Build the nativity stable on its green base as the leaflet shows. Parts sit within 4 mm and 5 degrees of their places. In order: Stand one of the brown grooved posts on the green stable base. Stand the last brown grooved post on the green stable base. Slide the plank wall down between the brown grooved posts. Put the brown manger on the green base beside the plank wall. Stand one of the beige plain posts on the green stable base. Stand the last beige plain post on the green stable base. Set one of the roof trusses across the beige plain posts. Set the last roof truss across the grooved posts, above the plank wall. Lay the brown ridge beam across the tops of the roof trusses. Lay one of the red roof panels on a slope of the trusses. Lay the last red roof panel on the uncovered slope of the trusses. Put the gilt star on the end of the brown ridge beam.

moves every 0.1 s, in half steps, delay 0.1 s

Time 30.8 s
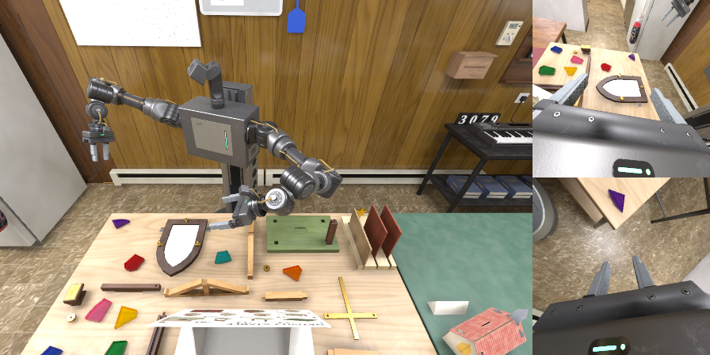C538 R315660484493591460461460417039e292607564 L461648393410539517519500598110e556645430

R503498499
hold
hold
hold
E506500
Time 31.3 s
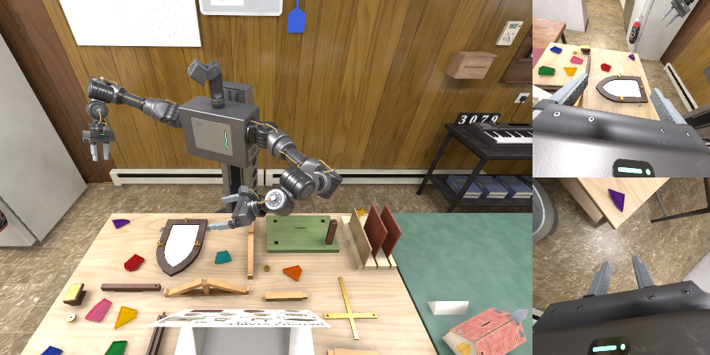C538 R315660483493591460461460417039e293607564 L462648392410539517519500598110e557645430

E524500
E552500
E585500
E615500
E640500
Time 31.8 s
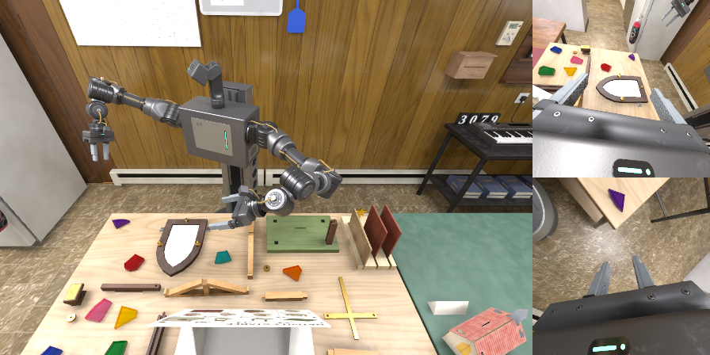C538 R315660483493591460461460417039e293607563 L462648392410539517519500598110e557645430

E658500
E665500
E665500
E655500
E636500
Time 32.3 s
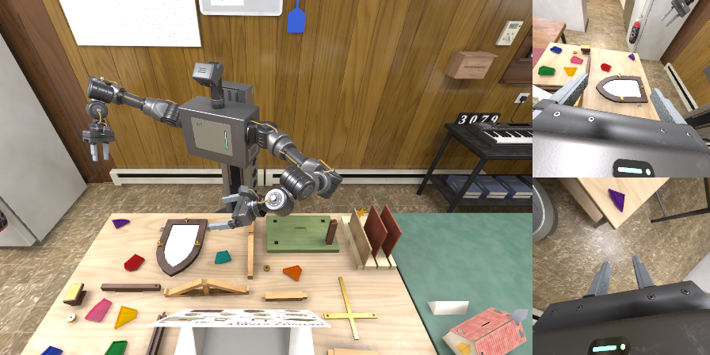C538 R315660483493591460461460417039e293607564 L462648392410539517519500598110e557645430

E611500
E578500
E545500
hold
hold
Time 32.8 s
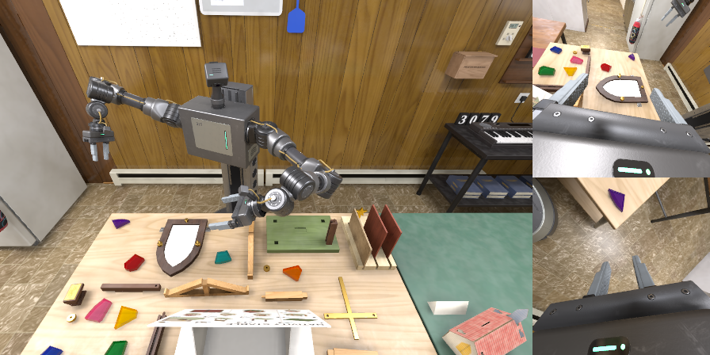C538 R315660483493591460461460417039e293607564 L462648392410539517519500598110e557645430

hold
hold
hold
hold
L493496489511492499460
L484494478523482500460
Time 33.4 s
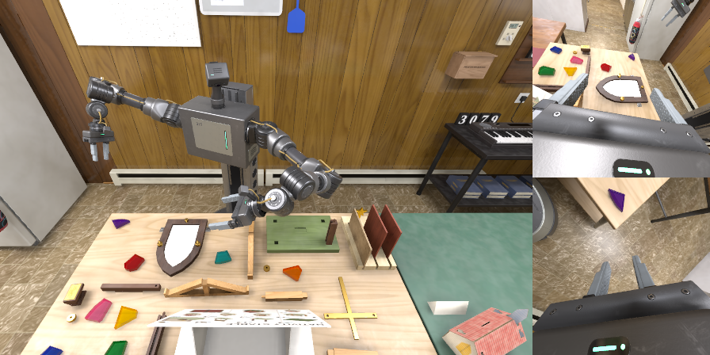C538 R315660483493591460461460417039e293607564 L461648392409539517517498598110e556645430

L473492467536472500460
L469492462542468500460
L468494457546466501460
L468498457548464502471
L468500457547466504500
